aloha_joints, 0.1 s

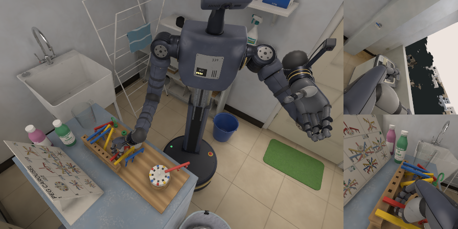R joints 3 10 -2 100 -33 -101 119, 448 -399 88, 36 -17 -92, -44 -90 0, 7, tips 16 36 124, 24 58 125, 7 58 125, -10 41 64, -21 39 57. L joints 57 41 -12 139 28 -103 145, 515 247 656, 85 -52 4, -50 -80 34, 96, tips 15 12 123, 21 -106 124, 4 -106 125, -13 -107 122, -28 -104 102. Torso joints 917. Base. Camera 877 -25 1003, -64 -12 -76, -21 98 2
[0.996, 0.722, -0.214, 2.422, 0.494, -1.795, 2.529, 1.00, 0.015, 0.012, 0.123, 0.021, -0.106, 0.124, 0.004, -0.106, 0.125, -0.013, -0.107, 0.122, -0.028, -0.104, 0.102, 0.049, 0.182, -0.043, 1.748, -0.574, -1.762, 2.083, 0.08, 0.016, 0.036, 0.124, 0.024, 0.058, 0.125, 0.007, 0.058, 0.125, -0.010, 0.041, 0.064, -0.021, 0.039, 0.057, 0.917, 0.000, 0.000, 0.000]

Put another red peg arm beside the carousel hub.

[0.996, 0.723, -0.214, 2.422, 0.494, -1.795, 2.529, 1.00, 0.015, 0.012, 0.123, 0.021, -0.106, 0.124, 0.004, -0.106, 0.125, -0.013, -0.107, 0.122, -0.028, -0.104, 0.102, 0.077, 0.186, -0.034, 1.760, -0.560, -1.818, 2.029, 0.00, 0.017, 0.057, 0.116, 0.022, 0.047, 0.122, 0.005, 0.048, 0.120, -0.010, 0.041, 0.061, -0.020, 0.039, 0.055, 0.917, 0.000, 0.000, 0.000]
